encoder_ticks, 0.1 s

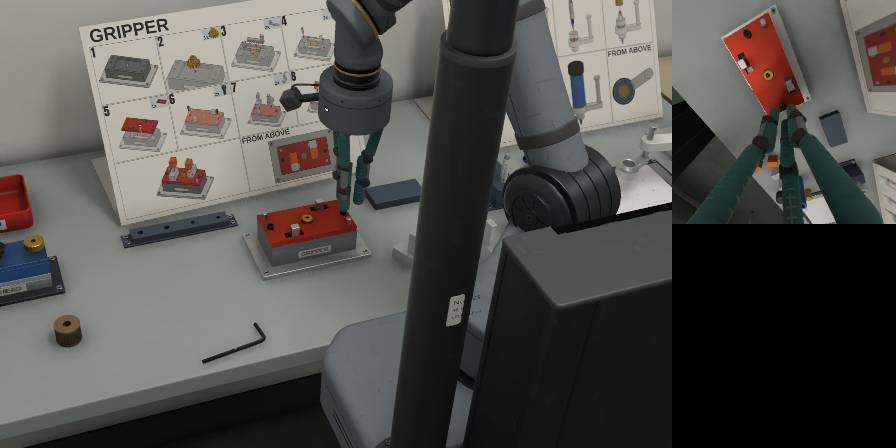R joints 46 -68 26 111 -13 51 81, 488 13 85, 0 0 -100, 95 30 0, 15. Torso joints 704. Base. Camera -575 488 951, 72 -31 -62, -36 -93 5
2575,1276,2339,3309,1896,2623,2966,15,704,0,0,2048

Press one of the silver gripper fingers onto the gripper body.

2636,1273,2284,3366,1897,2621,2783,34,704,0,0,2048
